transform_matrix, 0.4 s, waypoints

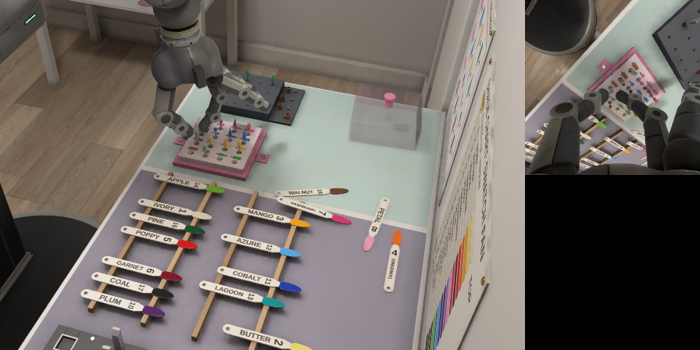R 476 59 65, 6 5 -100, 72 69 8, 11, tips 0 -18 176, 30 123 159, 0 16 178, -30 123 158. Base. Camera 799 -741 739, -18 71 -68, 96 26 3
matrix: -0.692 0.720 0.058 0.476 0.722 0.690 0.055 0.059 0.000 0.080 -0.997 0.065; gripper: 0.011; thumb: 0.000 -0.018 0.176; index: 0.030 0.123 0.159; middle: 0.000 0.016 0.178; ring: -0.030 0.123 0.158
base: 0.000 0.000 0.000

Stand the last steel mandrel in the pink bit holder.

matrix: -0.692 0.719 0.057 0.476 0.722 0.690 0.054 0.118 0.000 0.079 -0.997 0.086; index: 0.030 0.125 0.157; ring: -0.030 0.124 0.158
